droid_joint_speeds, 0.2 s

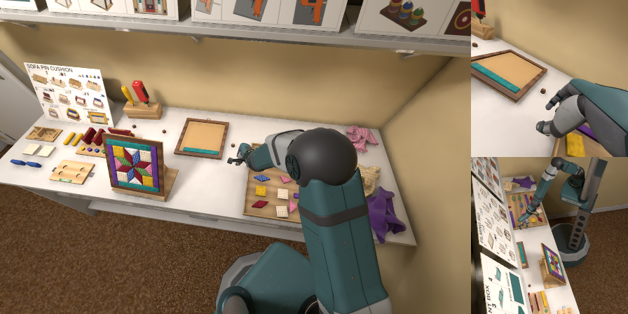R joints -62 46 108 -16 29, 311 541 79, -20 26 -95, 78 63 1, 17, tips 15 24 125, 15 69 126, 6 43 74. Torso joints 684. Base. Head 46 58. Camera -12 223 821, 37 38 -85, 72 -69 0

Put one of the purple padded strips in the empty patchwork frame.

[0.31, -0.25, 0.48, -0.10, -0.47, 0.82, 0.000, 0.000, 0.000, 0.000, 0.000, 0.000, 0.000, 0.000, 0.000, 0.000, 0.000, 0.000, 0.00, 0.00, 0.00]
